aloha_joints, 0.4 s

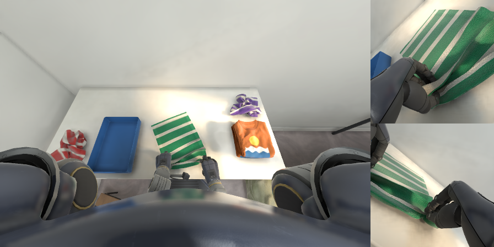R joints -10 -54 -15 97 22 30 -28, 228 -94 38, 54 11 -83, 82 16 55, 0, tips 13 43 124, 22 50 126, 4 53 126, -13 47 122, -27 49 109. L joints 21 -55 -27 110 -47 -24 31, 226 90 16, 4 1 -100, -100 -8 -4, 21, tips 15 -34 121, 20 -67 124, 4 -73 124, -12 -66 122, -27 -68 109. Torso joints 688. Base. Head 0 62. Camera 94 -1 730, 47 0 -88, 0 -100 0
[0.359, -0.963, -0.473, 1.917, -0.827, -0.415, 0.538, 0.22, 0.015, -0.034, 0.121, 0.020, -0.067, 0.124, 0.004, -0.073, 0.124, -0.012, -0.066, 0.122, -0.027, -0.068, 0.109, -0.182, -0.941, -0.254, 1.687, 0.390, 0.529, -0.487, 0.00, 0.013, 0.043, 0.124, 0.022, 0.050, 0.126, 0.004, 0.053, 0.126, -0.013, 0.047, 0.122, -0.027, 0.049, 0.109, 0.688, 0.000, 0.000, 0.000, -0.001, 1.081]

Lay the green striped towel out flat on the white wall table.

[0.356, -0.970, -0.463, 1.911, -0.830, -0.402, 0.544, 0.29, 0.015, -0.026, 0.124, 0.020, -0.067, 0.125, 0.004, -0.071, 0.125, -0.012, -0.065, 0.122, -0.027, -0.066, 0.109, -0.181, -0.941, -0.255, 1.688, 0.390, 0.528, -0.488, 0.00, 0.020, 0.079, 0.103, 0.018, 0.029, 0.114, 0.005, 0.041, 0.120, -0.013, 0.047, 0.122, -0.027, 0.049, 0.109, 0.688, 0.000, 0.000, 0.000, -0.001, 1.081]
